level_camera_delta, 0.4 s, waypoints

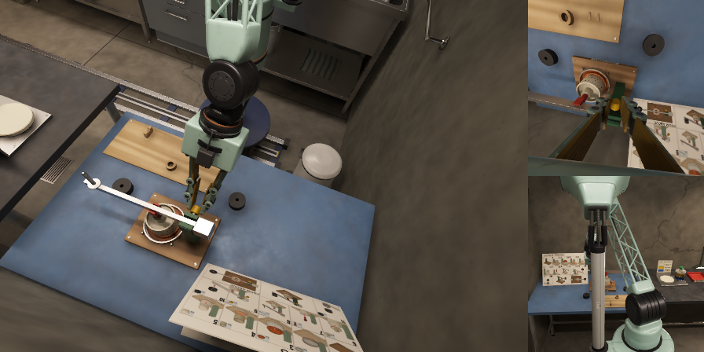R -88 657 257, -22 90 -37, 94 9 -33, 22. Camera 830, 12 88 46, 99 -13 0

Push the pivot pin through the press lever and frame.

R498499493499500500490
